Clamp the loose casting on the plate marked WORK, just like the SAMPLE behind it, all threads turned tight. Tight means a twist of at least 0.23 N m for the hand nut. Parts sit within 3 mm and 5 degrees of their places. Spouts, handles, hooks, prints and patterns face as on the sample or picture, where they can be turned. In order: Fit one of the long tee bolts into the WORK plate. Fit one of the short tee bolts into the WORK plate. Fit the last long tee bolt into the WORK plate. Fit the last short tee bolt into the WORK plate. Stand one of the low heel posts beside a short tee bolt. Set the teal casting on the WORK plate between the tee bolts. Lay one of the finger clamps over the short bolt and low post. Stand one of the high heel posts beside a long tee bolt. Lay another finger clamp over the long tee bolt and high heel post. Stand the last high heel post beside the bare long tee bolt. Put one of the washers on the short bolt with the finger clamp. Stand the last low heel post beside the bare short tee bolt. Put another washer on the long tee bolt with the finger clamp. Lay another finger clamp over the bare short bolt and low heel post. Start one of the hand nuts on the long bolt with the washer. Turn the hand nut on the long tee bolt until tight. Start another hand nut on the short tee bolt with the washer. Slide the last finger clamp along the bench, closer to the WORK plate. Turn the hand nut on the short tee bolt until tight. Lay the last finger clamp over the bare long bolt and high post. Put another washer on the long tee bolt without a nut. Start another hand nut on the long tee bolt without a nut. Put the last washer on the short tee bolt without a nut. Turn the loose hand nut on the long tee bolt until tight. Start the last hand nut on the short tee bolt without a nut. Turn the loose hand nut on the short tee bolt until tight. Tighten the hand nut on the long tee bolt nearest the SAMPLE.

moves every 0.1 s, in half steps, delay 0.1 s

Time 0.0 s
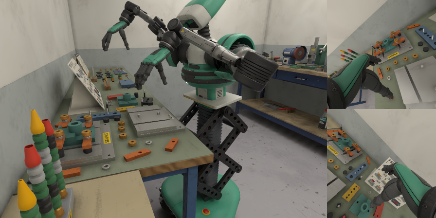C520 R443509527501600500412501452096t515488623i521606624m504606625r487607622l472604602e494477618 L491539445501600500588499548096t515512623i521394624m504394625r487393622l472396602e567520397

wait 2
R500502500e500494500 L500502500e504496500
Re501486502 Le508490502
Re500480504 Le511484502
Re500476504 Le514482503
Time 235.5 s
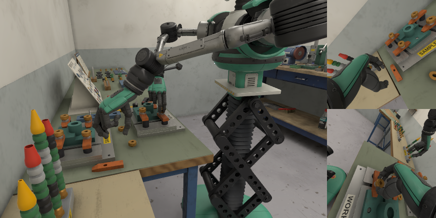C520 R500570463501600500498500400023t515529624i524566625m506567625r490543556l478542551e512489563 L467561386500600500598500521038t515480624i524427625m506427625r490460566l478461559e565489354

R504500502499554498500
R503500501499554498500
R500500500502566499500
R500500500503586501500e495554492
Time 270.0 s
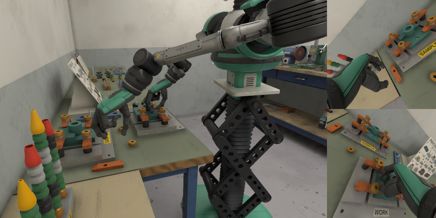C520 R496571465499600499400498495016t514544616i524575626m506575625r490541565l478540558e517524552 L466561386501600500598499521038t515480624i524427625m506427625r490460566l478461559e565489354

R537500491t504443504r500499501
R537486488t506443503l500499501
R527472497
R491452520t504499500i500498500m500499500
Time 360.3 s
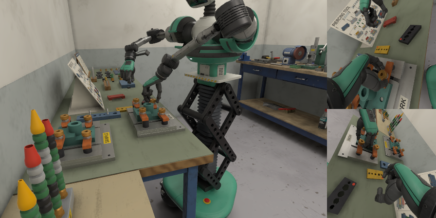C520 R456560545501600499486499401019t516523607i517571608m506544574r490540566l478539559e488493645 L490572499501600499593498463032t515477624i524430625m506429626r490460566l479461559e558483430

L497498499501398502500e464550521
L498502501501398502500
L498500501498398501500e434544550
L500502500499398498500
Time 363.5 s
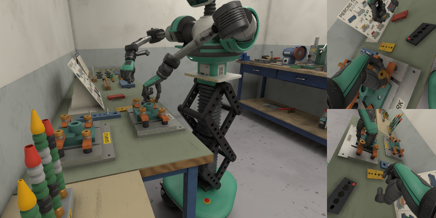C520 R456560545501600499486499401019t516523607i517571608m506544574r490540566l478539559e488493645 L489572499502600499593498464022t516473625i524436625m506435625r490458556l478458551e557484431

L497500499503542501500
L498500501502528499500
L499500503500524500500
L496500500498520501500e488482515
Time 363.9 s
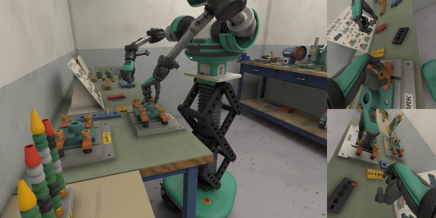C520 R456560545501600499486499401019t516523607i517571608m506544574r490540566l478539559e488492645 L489572499501600500576499435022t515473625i524436625m506435625r490457556l478458551e552469437

L496500498500520500500e515538476
L502500499502524499500
L502500499500526500500e523560469
L501500502500532500500e524578470
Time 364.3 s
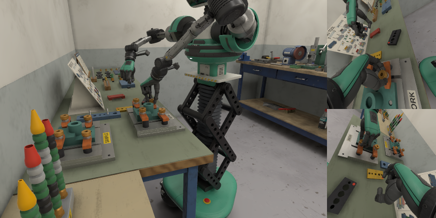C520 R456560545501600499486499401019t516523607i517571608m506544574r490540566l478539559e488493645 L489572499501600499563499422022t515473625i524436625m506435625r490457556l478458551e554476434

L501500502500552500500e523604473
L502500499500568500500e508596490
L502502499502582499500
L500500500500594500500
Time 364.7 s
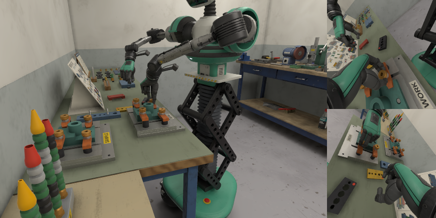C520 R456560545501600499486499401019t516523607i517571608m506544574r490540566l478539559e488493645 L489572499501600499528499404022t515473625i524436625m506435625r490457556l478458551e557491430

L501500502500600500500e441530545
L501500502499602498500
L502500499499604498500e430506564
L502500499500604500500
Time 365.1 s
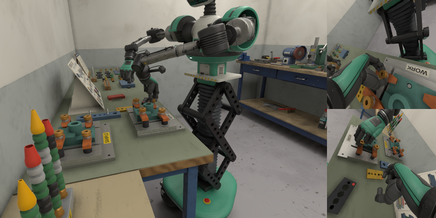C520 R456560545501600499486499401019t516523607i517571608m506544574r490540566l478539559e488492645 L489572499501600500447501415022t515473625i524436625m506435625r490457556l478458551e542499442

L502500499498602501500e439496568
L502500499497602499500
L501500497496590500500e456488557
L499500498496568500500t500488497i499504499e467480545
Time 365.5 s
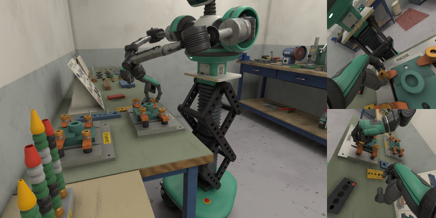C520 R456560545501600499486499401019t516523607i517571608m506544574r490540566l478539559e488492645 L490572499501600501406502465022t515473625i524436625m506435626r490457556l478458551e534499453

L501500497496546500500t500494499i499502500m500503499
L501500497498526501500t500501500i500500499m500499500
Li500499500
Lt499502500i500498500m500498500
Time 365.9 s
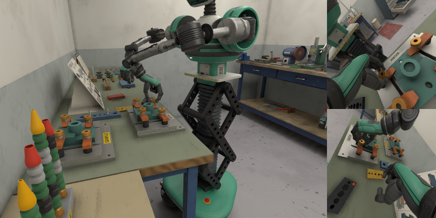C520 R456560545501600499486499401019t516523607i517571608m506544574r490540566l478539559e488492645 L490572499501600500400501494025t516475625i524435625m506434626r490457556l478458551e529497459

Lt500502500i500498500m500498500
Lt500503500i500497500m500497500
Lt500503500i500497500m500497500
L500498500500502500500m500497500r500501502l500501501
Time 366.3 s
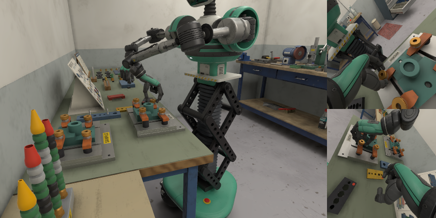C520 R456560545501600499486499401019t516523607i517571608m506544574r490540566l478539559e488492645 L490572499501600500400501494031t515477625i524432625m506431626r490457556l478458551e529497459

L500500500500500500500r500503503l501503503
L500500500500482500500t500499500i500499501r500502506l500501504
L500500500500460500500i500499500r500501504l501502504e511502481
L500500500500436500500r500500503l501501505
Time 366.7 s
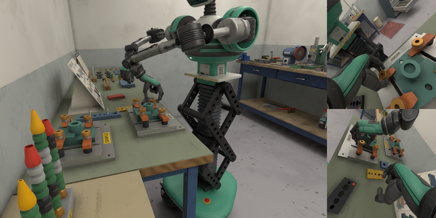C520 R456560545501600499486499401019t516523607i517571608m506544574r490540566l478539559e488492645 L490572499501600500401501485033t515478625i524430626m506429626r490460560l478460554e530497458

L500500500501414502500i500499500r500500502e535504447
L500498500501400502500r500500502
L502498499500398500500r500500502l500500502e558500431
L502498499501398502500r500500502
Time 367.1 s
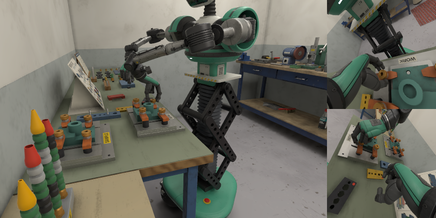C520 R456560545501600499486499401019t516523607i517571608m506544574r490540566l478539559e488493645 L489572499501600499438500422033t515477625i524429626m506429626r490460564l479461558e540498445

L500500500501398502500r500500502e569490437
L500500500501398502500
L500498500501400502500e564472452
L501500502501408502500
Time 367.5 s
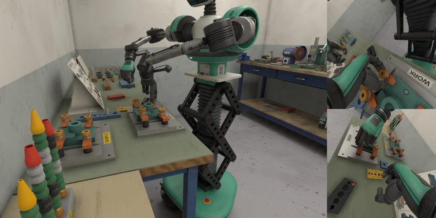C520 R456560545501600499486499401019t516523607i517571608m506544574r490540566l478539559e488492645 L489572499501600499509499400033t515477625i524429626m506429626r490460566l479461559e554494433

L501500502501418502500e530444480
L499498503501426502500e508422497
L500498500501440502500
L501500502501454502500
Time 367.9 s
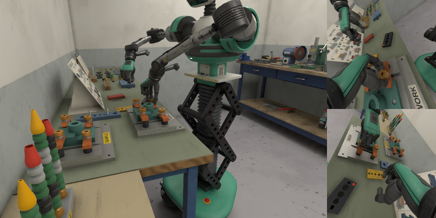C520 R456561545501600499486500401019t516523607i517571608m506544574r490540566l478539559e488493645 L489572499501600499560499420033t515477625i524429626m506429626r490460566l479461559e556480432

L501496502500460500500e491456513
L504500502502460499500e509514492
L500500500500454500500
L501504497500438500500
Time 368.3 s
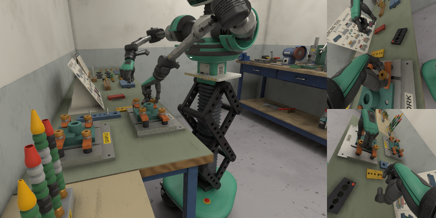C520 R456561545501600499486499401019t516523607i517571608m506544574r490540566l478539559e488493645 L490573499502600500582498442033t515477625i524429626m506429626r490460566l479461559e557480431

L495494496499422503500
L496498498499410503500
L497498499499402503500e470558520
L498498501500398500500
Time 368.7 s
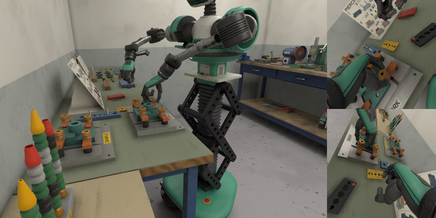C520 R456560545501600499486499401019t516523607i517571608m506544574r490540566l478539559e488493645 L490572498501600500600499493033t515477625i524429626m506429626r490460566l479461559e559492429

L498500501500398500500e436546548
L500502500498398501500
L501500502497398499500e436546563
L501500502499398498500e439538568
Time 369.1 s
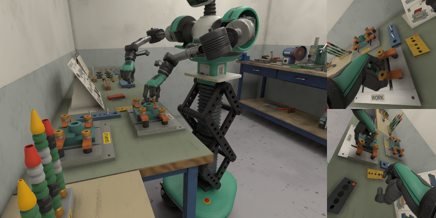C520 R456560545501600499486499401019t516523607i517571608m506544574r490540566l478539559e488493645 L489572498500600501577500564033t515477625i524429626m506429626r490460566l479461559e548503438

L501500502499398498500e445524566
L502500503499412498500e455508555
L501500502499434498500t500497500i500502500m500502500e465490542
L503500501499458498500t500493500i500506500m500506500e477484524
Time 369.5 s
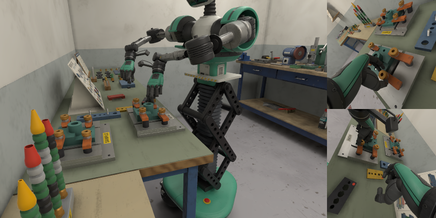C520 R456560545501600499486499401019t516523607i517571608m506544574r490540566l478539559e488493645 L489572499500600500513500599032t515477625i524429626m506429626r490460566l479461559e535507453

L500498500499478498500e487484513
Lt500494500i500506500m500506500
L500500500500498500500t500499499i500506499m500501499
Lt500495498i499502499m500503498
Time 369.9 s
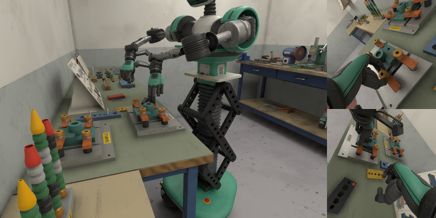C520 R456560545501600499486499401019t516523607i517571608m506544574r490540566l478539559e488492645 L489572499500600500503500600024t515474625i524435626m506434626r490460566l479461559e533505455

Lt501489497i499503499m500504498r500499499l500500499
Lt501488497r500500497l501500497
hold
Li499504499r500500497l501499497e506520498
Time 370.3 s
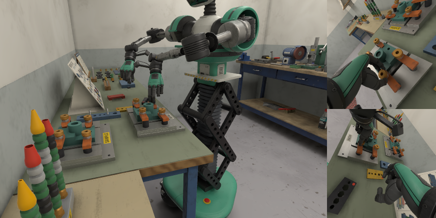C520 R456560545501600499486499401019t516523607i517571608m506544574r490540566l478539559e488492645 L489572499500600500503500600023t515472624i524435626m507434625r490460563l479461557e533506455

Li499505499m500505499r500500497l501500497
L501500497502514499500e512518492
L499500498500534500500r500500497l500500498
L499500498500560500500t500489498l500500498
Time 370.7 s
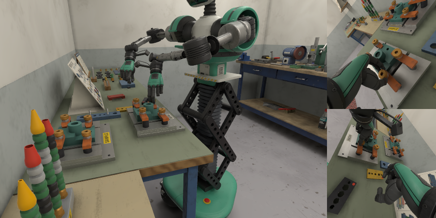C520 R456560545501600499486499401019t516523607i517571608m506544574r490540566l478539559e488492645 L489572498501600500515500599023t516472624i524435626m507435626r490460560l479461554e536509453

L499500498500584500500r500499497
L499500498500598500500l500499498e537452443
L499500498500602500500t500487497i499506498m499505498
L500500500502602499500r499499499e556452440
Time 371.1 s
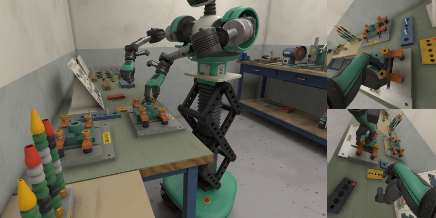C520 R456560545501600499486499401019t516523607i517571608m506544574r490540566l478539559e488493645 L489572499501600499575500567022t516472625i524435626m506435626r491459557l479460552e543499441

L500500500502602499500l500499499
L500500500500602500500m500505498r500499499e563454450
L500500500500602500500t499487496r500498499
L500502500502600499500e538448478
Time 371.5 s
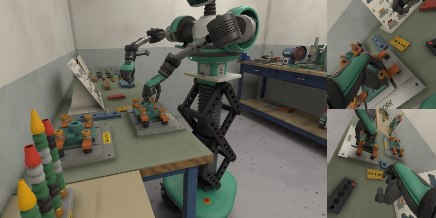C520 R456560545501600499486499401019t516523607i517571608m506544574r490540566l478539559e488493645 L489572499501600499600498496022t516472625i524435625m506435625r490458556l478459551e556490431

L501502502502598499500
L500500500503582501500
L497500499503554501500e477428527
L497500499502534499500e470436534
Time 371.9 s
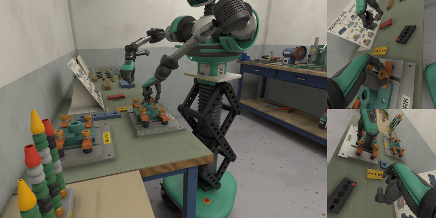C520 R456560545501600499486499401019t516523607i517571608m506544574r490540566l478539559e488493645 L489572499501600500581499441022t515472624i524435625m506435625r490457556l478459551e555475433

L498500501502528499500e475450531
L499498498500526500500e483474521
L497500499498526501500
L498500501500528500500
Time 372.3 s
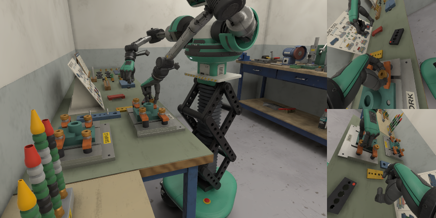C520 R456560545501600499486499401019t516523607i517571608m506544574r490540566l478539559e488492645 L489572499501600499568499426022t515472624i524435625m506435625r490457556l478459551e552470437

L501500502500534500500e530586462
L500500500500554500500e529612467
L502500499499570498500e513612487
L502500499502584499500
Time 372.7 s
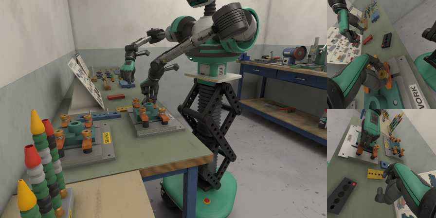C520 R456560545501600499485499401019t516523607i517571608m506544574r490540566l478539559e488492645 L489572499501600499535499406022t515472624i524435625m506435625r490457556l478459551e557491431

L501500502502594499500e456548531
L501500502500600500500t498487497l500499500
L500500500500602500500e430516554
L502500499500604500500
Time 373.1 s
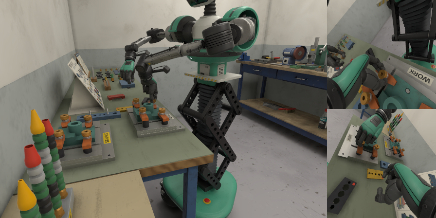C520 R456560545501600499486499401019t516523607i517571608m506544574r490540566l478539559e488493645 L489572499501600501464501407022t514472624i524435625m506435625r490457556l478458551e546499439

L502500499498604501500e432500568
L500500500497602499500
L499500498497602499500
L500500500497590499500e460490559
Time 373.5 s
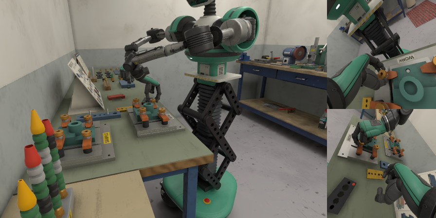C520 R456560545501600499486499401019t516523607i517571608m506544574r490540566l478539559e488493645 L489572499501600501410502457022t514472624i524435625m506435625r490457556l478458551e533500453

L501500497498568501500t500488497
L501500497497544502500t500494499i500502499m500503499
L501500497497520502500t500501500i500499500m500500499
L499498498498508501500m500499500
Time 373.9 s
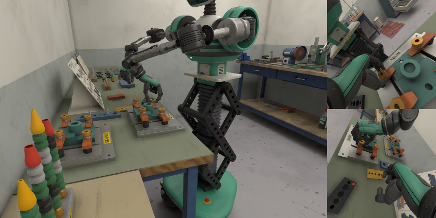C520 R456560545501600499486499401019t516523607i517571608m506544574r490540566l478539559e488492645 L490572499501600500400501491024t515473625i524435625m506434625r490457556l478458551e530498459

L499500498t499501500i500498500m500498500
L500500500498504501500t500502500i500498500m500498500
Lt500503500i500497500m500496500
L500498500500502500500t500504500i500497500
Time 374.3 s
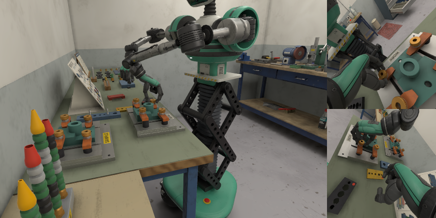C520 R456560545501600499486499401019t516523607i517571608m506544574r490540566l478539559e488492645 L489572499500600500400500494029t514476625i524432625m506431625r490457556l478458551e529498459

Lt500502500r500501502l500501501
Lr500500504l501503503
Lt501500500i500499500r500501504l500501504
Lr500502506l500501503
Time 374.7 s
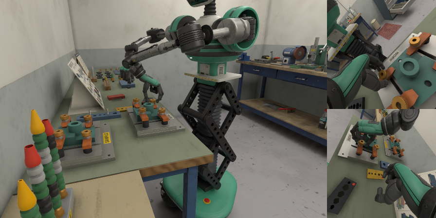C520 R456560545501600499486499401019t516523607i517571608m506544574r490540566l478539559e488492645 L489572499501600500400501495033t514478625i524430625m506429625r490458559l478460554e529498459

L502500499500486500500r500502505l501501505
L502500499500466500500m501500500r500500503e510502482
L500500500500440500500r500500502l501500504
L500500500500416500500r500500502e532506453
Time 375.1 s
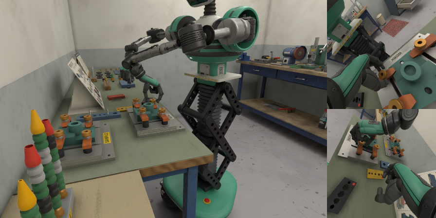C520 R456560545501600499486499401019t516523607i517571608m506544574r490540566l478539559e488493645 L489572499501600500405501470033t515478625i524429625m506429625r490459564l479461559e531499455

L500498500500402500500
L500498500501398502500e556504433
L502500499501398502500e563498431
L500500500501398502500
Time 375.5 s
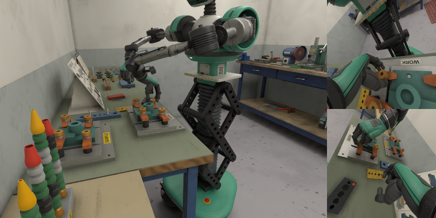C520 R456560545501600499486499401019t516523607i517571608m506544574r490540566l478539559e488492645 L489572499501600499451500413033t515478625i524429625m507429625r490459566l479461560e543499442

L500500500501398502500e569488441
L500498500501398502500
L500498500501406502500e555464460
L501498502501416502500
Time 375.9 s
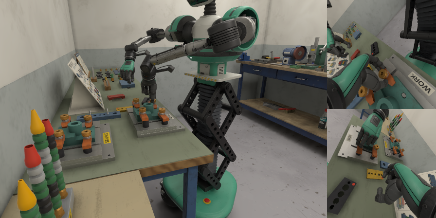C520 R456560545501600499486499401019t516523607i517571608m506544574r490540566l478539559e488492645 L489572499501600499523499403033t515478625i524429625m507429625r490459566l479461560e556494431

L500498500501424502500e517432489
L498498501501434502500
L501498502500446500500e494440509
Re500500500 L504498502502452499500e504484500
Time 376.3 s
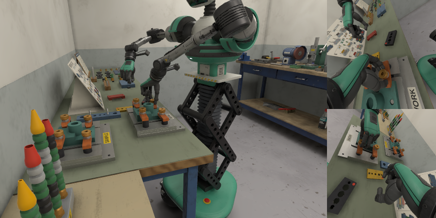C520 R456560545501600499486499401019t516523607i517571608m506544574r490540566l478539559e488493645 L489572499501600499566499425033t515478625i524429625m507429625r490459566l479461560e557480431

L503500501502452499500e520536487
L500500500500440500500
L498500497498426501500
L498500497499416503500
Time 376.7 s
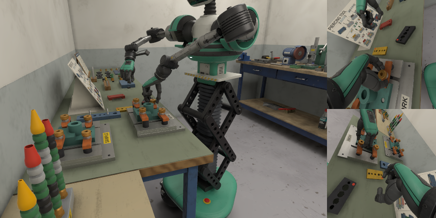C520 R456560545501600499486499401019t516523607i517571608m506544574r490540566l478539559e488492645 L490572499502600500592498461033t515478625i524429625m507429625r490459566l479461560e561490428

L497498499499408503500e482556512
L498500501498400501500
L497500499498398501500e438548545
L498498501498398501500
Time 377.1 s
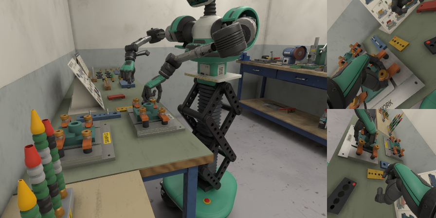C520 R456560545501600499486499401019t516523607i517571608m506544574r490540566l478539559e488493645 L489572499501600501595499531033t515478625i524429625m507429625r490459566l479461560e554502433

L500500500499396498500e433546562
L503502501499396498500
L503500501499398498500e440526570
L501500502498404497500e439490563
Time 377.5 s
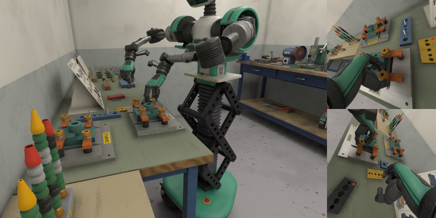C520 R456560545501600499486499401019t516523607i517571608m506544574r490540566l478539559e488493645 L489572498500600501547499589033t515478625i524429625m507429625r490459566l479461560e542511446

L501498502498424497500e450476551
L501500502499446498500t500495500i500503500m500504500e467476533
L503500501499468498500t500494500i500504500m500505500e481480519
L502500499499484498500t500494500i500504500m500505500
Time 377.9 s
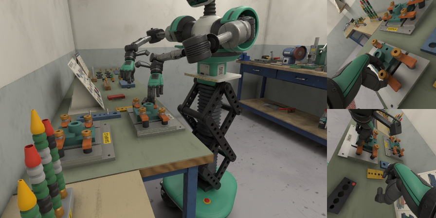C520 R456560545501600499486499401019t516523607i517571608m506544574r490540566l478539559e488493645 L489572499501600500505500600027t515475625i524432625m507433625r490459566l479461560e534506454

Lt500499500i500505500m500505500
Li500504500m500501500
Li500502500
Lt500492498m499502499l500500499
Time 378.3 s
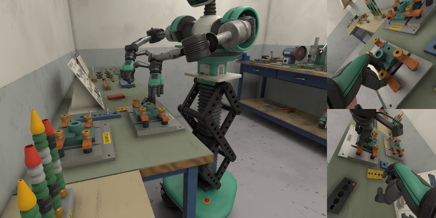C520 R456560545501600499486499401019t516523607i517571608m506544574r490540566l478539559e488492645 L489572498501600500502500600025t515475625i524435625m507435626r490459566l479461560e534506455

Lt501487497i499502499m499505498r500500497l500500498
Lt501485497i499504499m500506498l500500497e503512498
Lt501487497r500500497e508522497
L500500500500504500500i499506498m500507498r500500497l501499497e509520496
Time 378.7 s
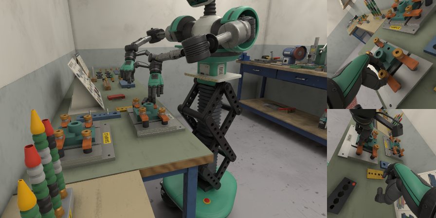C520 R456560545501600499486499401019t516523607i517571608m506544574r490540566l478539559e488493645 L489572499501600500503500600022t515472625i524434626m506435625r490459563l479461557e534509455

L499500498500524500500r500500497e513506487
L498500497500548500500r500500497l501499498
L498500497500574500500t500488497m500506498r500500497l500500498
L499500498500594500500e532452443
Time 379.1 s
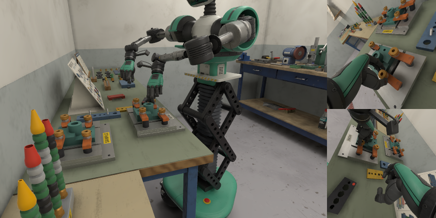C520 R456560545501600499486499401019t516523607i517571608m506544574r490540566l478539559e488492645 L489572498501600500536500593022t516473625i523435625m506436625r490459559l479460554e538506449

L499500498500604500500r500499497l500500498
L499500498502606499500e554450436
L500500500502604499500
L500500500501604502500t499487497r499499499l500499499e565454446
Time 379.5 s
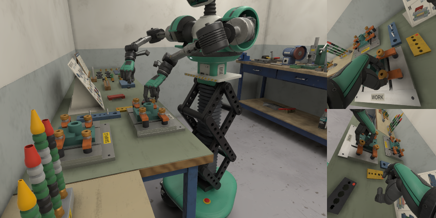C520 R456560545501600499486499401019t516523607i517571608m506544574r490540566l478539559e488493645 L489572498502600500591498541022t516473625i523435625m506436625r490459557l479460552e548496436

L500500500501606502500
L501500502502604499500e549450469
L501500502502600499500
Re498500501 L501500502502594499500e491416513
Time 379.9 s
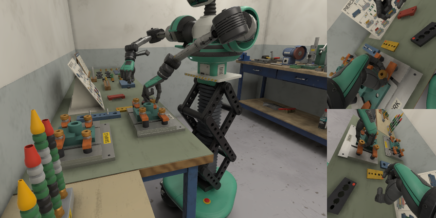C520 R456560545501600499486499401019t516523607i517571608m506544574r490540566l478539559e488492645 L489572499502600499597498475022t515473625i523435625m506435625r490458556l478459551e557488431

L498500501503570501500
L497500499503544501500e467428538
L500498500502532499500e475452531
L497498499500528500500
